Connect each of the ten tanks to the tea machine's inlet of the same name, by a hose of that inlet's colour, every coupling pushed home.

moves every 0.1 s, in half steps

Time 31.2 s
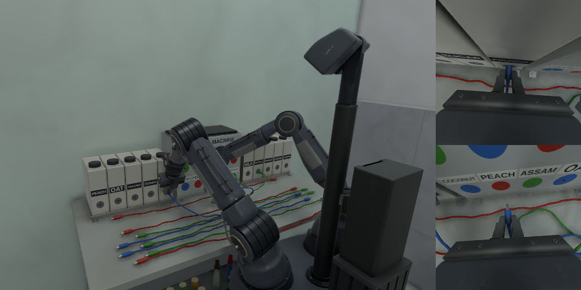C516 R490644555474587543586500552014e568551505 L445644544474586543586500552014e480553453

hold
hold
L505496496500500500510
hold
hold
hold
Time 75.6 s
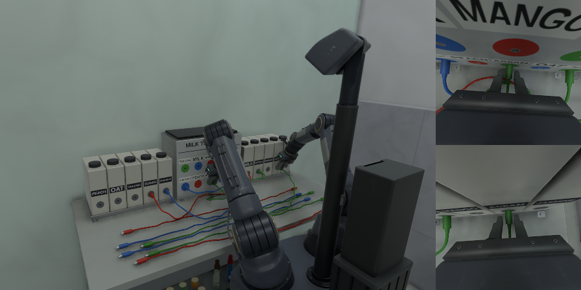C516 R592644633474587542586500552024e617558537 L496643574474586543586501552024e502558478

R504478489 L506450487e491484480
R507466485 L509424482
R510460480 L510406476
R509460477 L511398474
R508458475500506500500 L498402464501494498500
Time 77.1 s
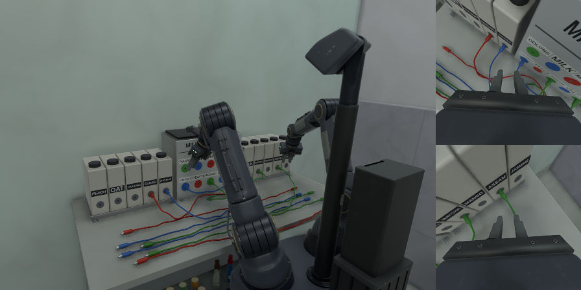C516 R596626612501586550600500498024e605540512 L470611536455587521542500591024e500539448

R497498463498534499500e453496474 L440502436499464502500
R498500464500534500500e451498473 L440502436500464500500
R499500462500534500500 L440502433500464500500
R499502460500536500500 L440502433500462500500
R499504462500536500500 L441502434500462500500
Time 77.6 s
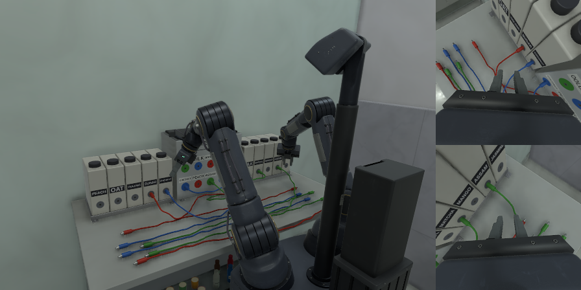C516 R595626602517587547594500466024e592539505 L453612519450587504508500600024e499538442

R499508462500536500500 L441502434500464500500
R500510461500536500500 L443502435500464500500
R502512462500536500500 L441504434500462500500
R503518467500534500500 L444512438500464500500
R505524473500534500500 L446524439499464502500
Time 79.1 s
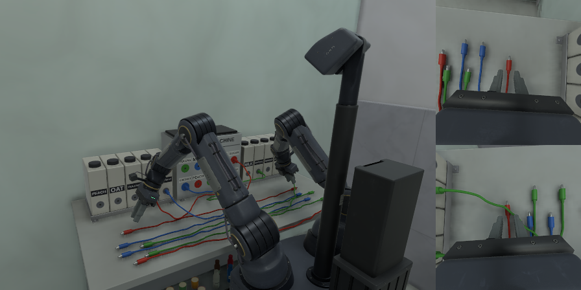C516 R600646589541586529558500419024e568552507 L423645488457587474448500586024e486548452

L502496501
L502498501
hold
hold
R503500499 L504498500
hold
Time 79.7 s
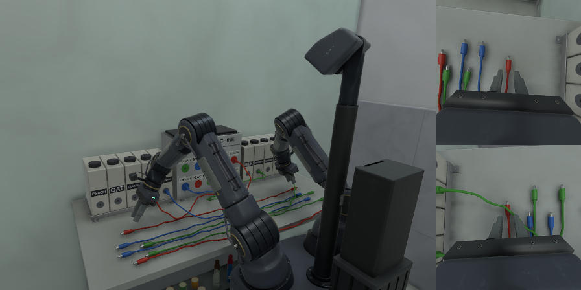C516 R599645589541586530558500419024e568552507 L423645488457587474448500586024e486548452

hold
hold
R505512503499500502500 L494512494
R509530508 L485528491500498500500
R515544514 L479544488
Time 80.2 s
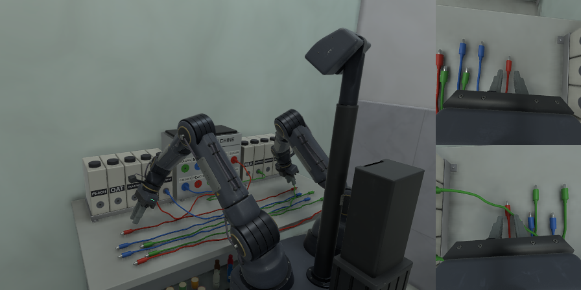C516 R600649590540587529558500419024e568553509 L422648487457587474448500585024e485549453

R520552514500502500500 L478550487
R521542512 L482542487
R517524510 L489526491
R513510506 L497512493
L499502497
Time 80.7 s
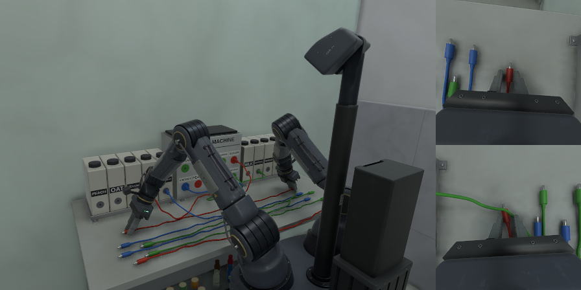C516 R604657594541587529558500418024e568558516 L418658485458587474447500585024e481554456

hold
hold
L506500501
L508500502
L510500503
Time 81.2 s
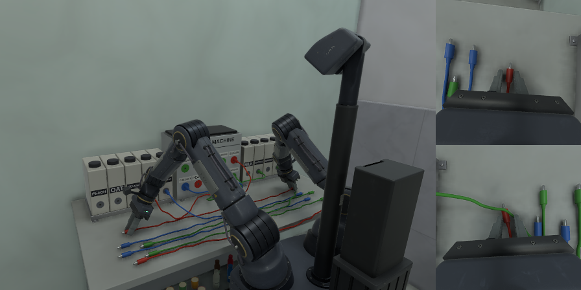C516 R604657594541587528558500418024e568558516 L418658485457586474447500585024e481554457

hold
hold
hold
R500492496
R492476490
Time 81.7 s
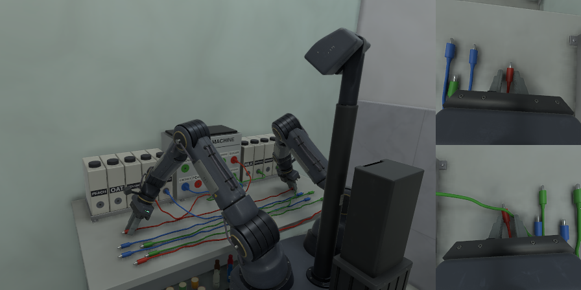C516 R604656593541587528557500418024e568558516 L418658485457586473447500585024e481554457

R482450484
R476436478
R484452484
R496480491
R504496498
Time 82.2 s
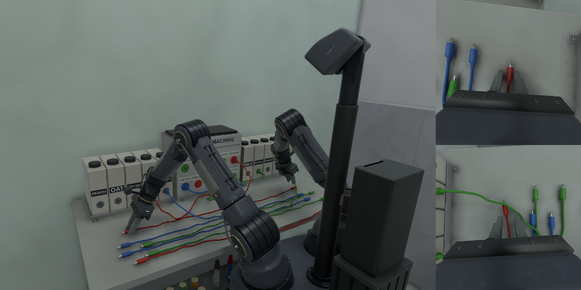C516 R600646590541587529558500418024e569552508 L418658485457586473447500585024e481554457

hold
hold
hold
R507512509501494498500
R511528516501490498500
R517542522500488500500
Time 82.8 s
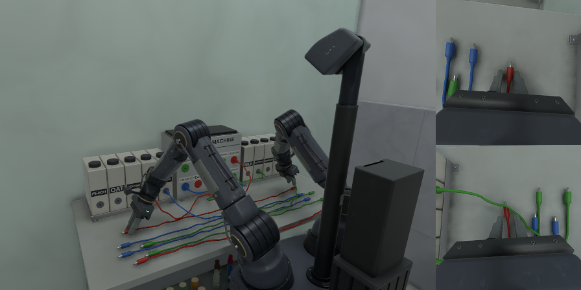C516 R601650592540586531561500421024e569553510 L418658485457586473447500585024e481554457

R519548523500490500500
R517542518500494500500
R513530510
R507514504
R503504499
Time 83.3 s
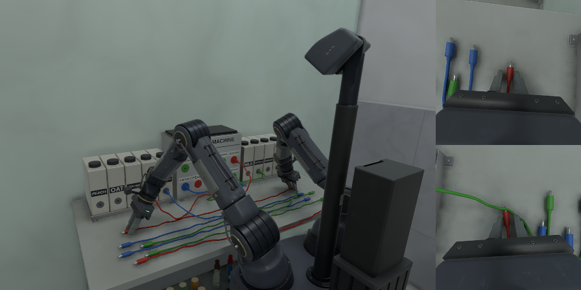C516 R604658596539586532564499423024e569558517 L418658485457586473447500585024e481554457

hold
hold
R501500498502500501476 L503500502500500500476
hold
hold
hold
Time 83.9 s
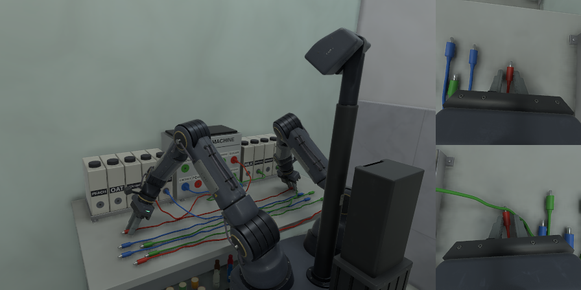C516 R604658596539586533564500424022e569558517 L418658485457586473447500585017e481554457

hold
hold
R501492498 L503496499
R498478496 L501492498
R491452495 L498482499
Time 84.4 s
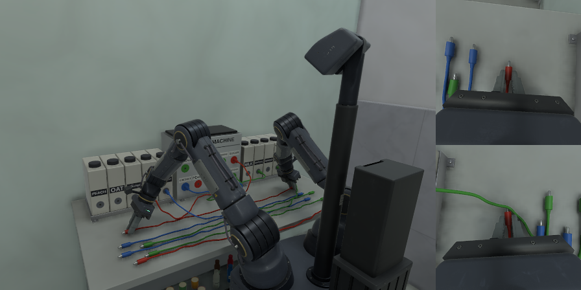C516 R604656596539586533564500423014e570556516 L418657485457586473448500585014e482554457

R485426493 L496472500
R482408491500498500500 L496466500
R480400490498496499500 L495464501500504500500
R477396491500490500500 L492462502500512500500
R475398492500480500500 L492462502502524501500
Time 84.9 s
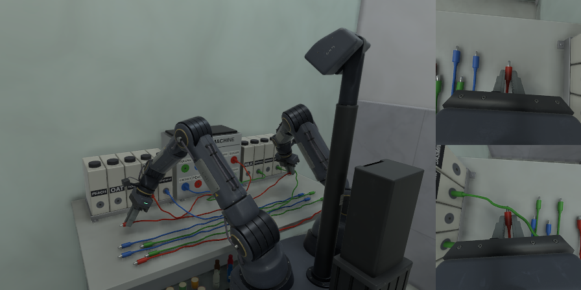C516 R598632594537586534568500426014e575546504 L416649486457587475451500587014e483551453

R471406490500474500500 L492466502502532501500
R464420486500470500500 L493468503500534500500
R453434481500468500500 L492470505499536502500
R441452474500468500500 L492470505499536502500
R431468468500468500500 L492470505500536500500
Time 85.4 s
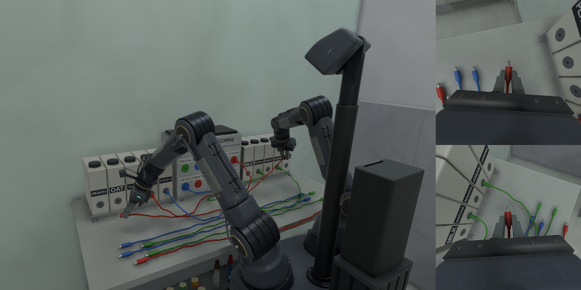C516 R587612589526586543585500448014e586537491 L414641487450586490481500598014e485545443

R424484464500468500500 L493470503500536500500
R424494464500468500500 L493472503500536500500
R420500461500466500500 L491470504500536500500
R422502460500466500500 L491470504500536500500
R422502462499468502500 L489472503500536500500
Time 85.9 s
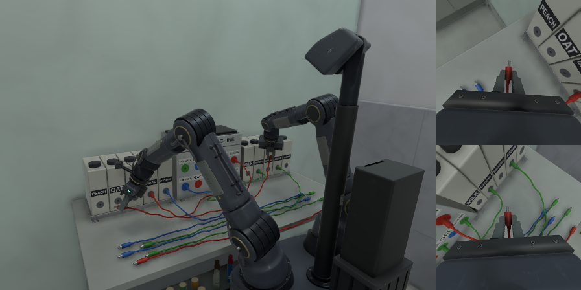C516 R565610579512586549597500476014e589534483 L412633488450586507514500599014e485543433

R420502461499468502500 L487474502500536500500
R425504462500468500500 L486476501500536500500
R423504461500468500500 L484480500500536500500
R425502462499468502500 L481484496500536500500
R423500461499468502500 L480488495500536500500
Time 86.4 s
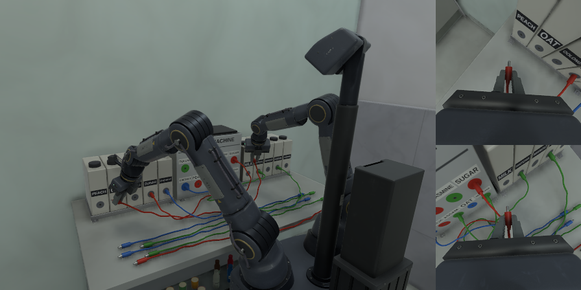C516 R544611569497586550600500506014e590534480 L407628489456587523546500589014e484543425

R422500460500468500500 L478494494500538500500
R422502460500468500500e483504497 L477502495500538500500
R423502461499468502500e484504500 L479506497500536500500
R421502457499466502500 L479510499499538502500
R421502457500466500500 L480514502501538503500
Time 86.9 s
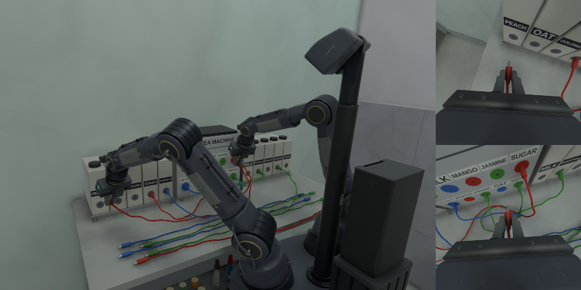C516 R522612558482587547593500536014e586535480 L400629488466587537574500568014e476548420

R416502457500472500500 L481518505500532500500e460536485
R412504456499480502500 L481520508500524500500
R411518458499486502500 L482524510499516502500
R415538470 L485524514
R433562490 L488526516
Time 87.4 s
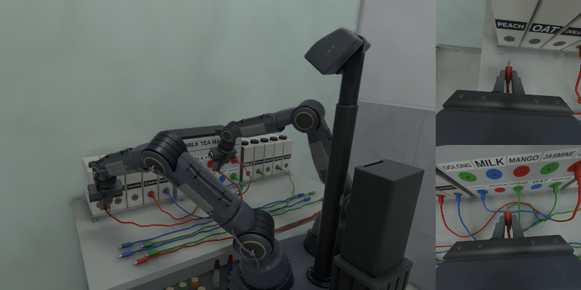C516 R497617547474587543586500552014e574541480 L395635490474587543586500552014e467556419

R456584511 L488526516500500500500
R475590522 L490524517
R483588527 L491522518
R489574522 L493520515
R494552517 L495512509
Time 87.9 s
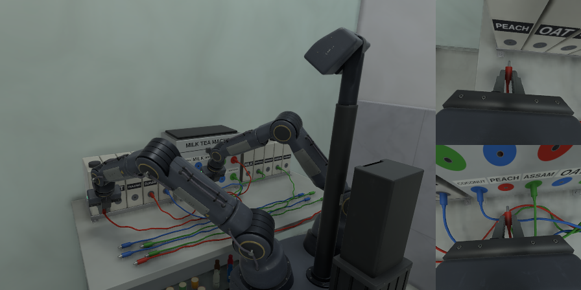C516 R489640552474587543586500552014e559552485 L391643495474587543585500552014e463562423

R498528508 L500506504
R501510503
hold
hold
hold
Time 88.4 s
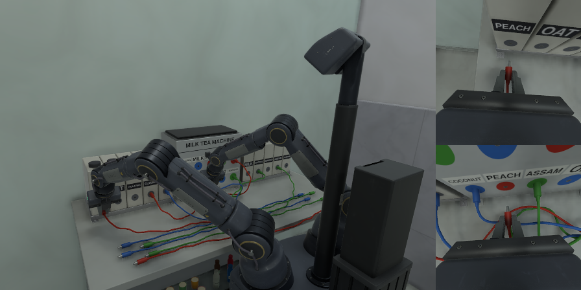C516 R488644554474587543586500552014e557554487 L391644496474587543585500552014e462562424

hold
hold
L504496498
hold
L503496499
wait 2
R496498511 L496498511
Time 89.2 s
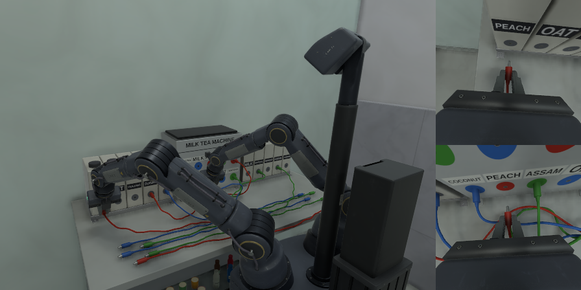C516 R488644554474587543586500552014e557554487 L391644496474587543585500552014e462562424

R487498525 L488498523
R479500534 L483500532
R478498536 L480498533
R481496531 L484498530
R488498523 L489496522
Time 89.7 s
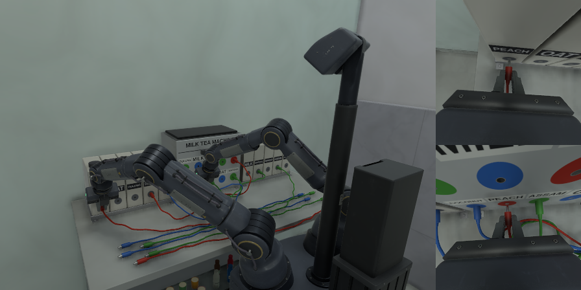C516 R483644563474587543586500552014e554559493 L386644504474587543586500552014e459568430

R491498518502500501500 L491496518
R492498516 L491498515
R488498523503500502500 L489496522503500502500
R486498527 L486496527505500503500
R483498532505500503500 L483496532507500504500
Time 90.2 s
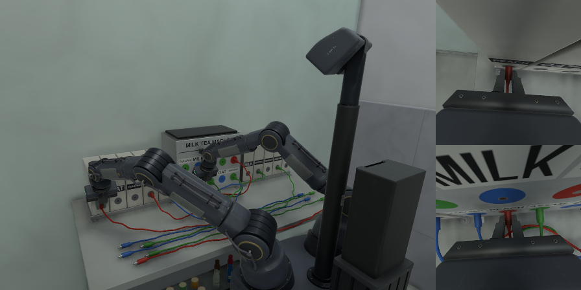C516 R481644566475587543586499552015e552562497 L384644507475587543586500552014e457572434

R481496535506500506500 L482494534
R481496535 L482492534506500506500
R481494531 L482492529
R488496521506500506500 L489492519506500506500
R495496509504500505500 L496494507504500505500
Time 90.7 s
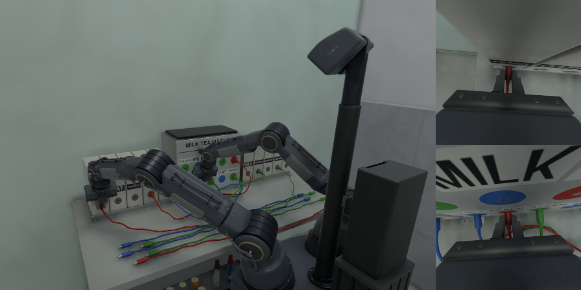C516 R480644566475587543586500551014e552563497 L384644507475587542586499552014e457573436

R502498501502498504500 L502496501
R505498496 L505496496502500504500
R505498499502500501500 L505496499
R505498499 L505496499
hold
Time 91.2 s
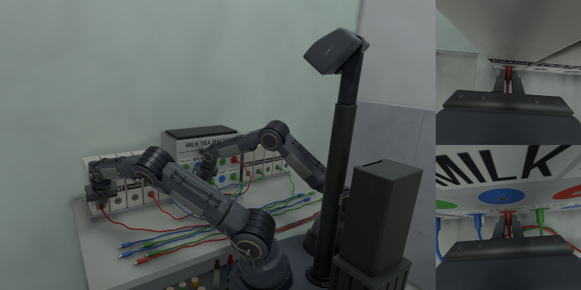C516 R481644566474586543585500552014e553561496 L384644507474587543586500552014e457570434

hold
R504498498500500500510 L504496498500500500510
hold
hold
R504498498
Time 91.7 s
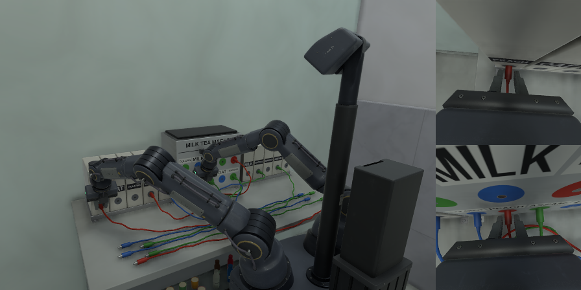C516 R481644565474586543585500552024e553561496 L384644507474586543585500552024e458570433

R504490498 L504494498
R506474494 L506488494
R509448489 L509474489
R513424482 L512460484
R515406479 L517450480
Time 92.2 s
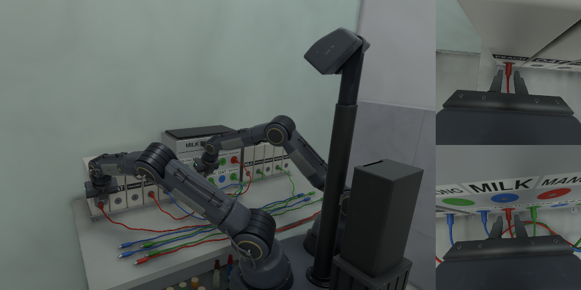C516 R483631563473586543585500552024e557556493 L386638504474586543585500552024e460567431

R518398478 L522450478
R535402481500504500500 L528452477500498500500
R561414488498508499500e549458473 L536456475500494500500
R585440498498514499500 L542466474500486500500
R603468508500522500500 L546474474500478500500
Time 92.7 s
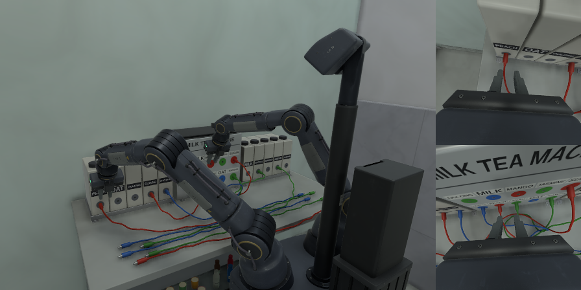C516 R497610560477587545589500545024e570544487 L394627498471586541581500558024e468556425

R608488514500532500500 L549482476500472500500
R607498516500536500500 L549490476500466500500
R605500516501536498500 L547496477500464500500
R603500515500536500500 L547498480500466500500
R604498514500538500500 L548498478500466500500
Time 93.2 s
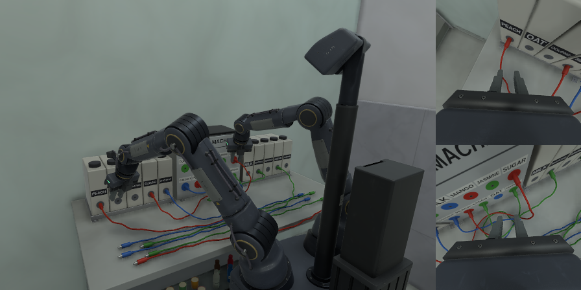C516 R526610564492586550599501514024e581537481 L407626492459586530559500580024e481545424

R607498513498538499500 L551498477500464500500
R604498514499538497500 L550498479501464498500
R602500513500538500500 L549498481501464498500
R605500512500538500500e513494487 L550498479498464499500
R605498512500536500500 L551498477498464499500
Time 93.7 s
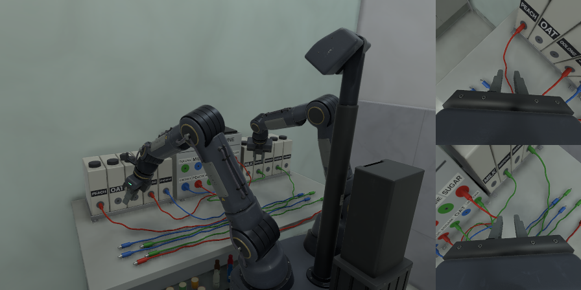C516 R554609568510587549598500478024e587535477 L420625486452587515530500595024e491539423

R605498512501536498500 L551498477500464500500
R605498512501538498500 L551498477500464500500
R602500513500538500500 L550498479500464500500
R602500513500536500500 L551500477500464500500
R605500512500538500500 L552500475500464500500
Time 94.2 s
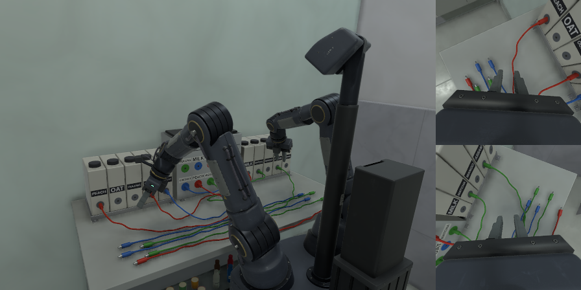C516 R581609572527587542584500446024e591533476 L433625480450586498497500600024e496536421

R606498510500538500500 L552500475500464500500
R602504510500536500500 L549504476500464500500
R602512510498536499500 L549510476501464498500
R596530511501536498500 L548520475501464498500
R587552510501534498500 L543530475500466500500
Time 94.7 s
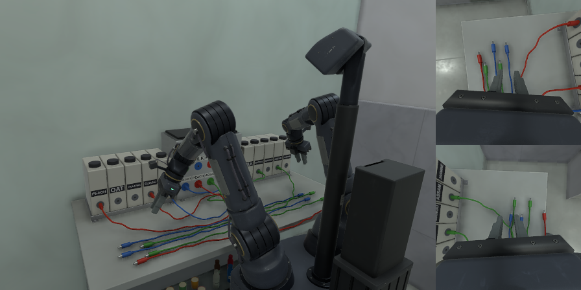C516 R608614575539587531561500421024e590534483 L446629473453587482464500593024e498536422

R571574510500530500500 L533540476500474500500
R550592509500520500500 L519548481500482500500
R532598510500510500500 L505552484500490500500
R519598507 L496552488
R511580504 L492542490e480510521
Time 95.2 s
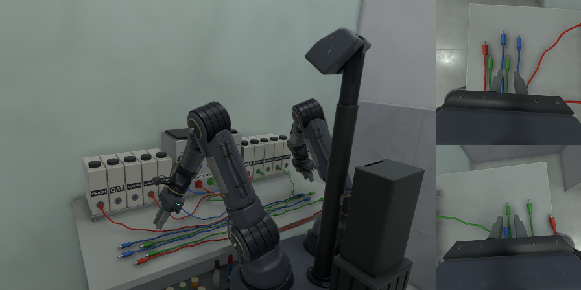C516 R618639578543587525550499414024e581541500 L449642469455586476453500588024e495537429

R511558502 L493530491
R506532501 L496516495
R503512499
hold
hold
hold
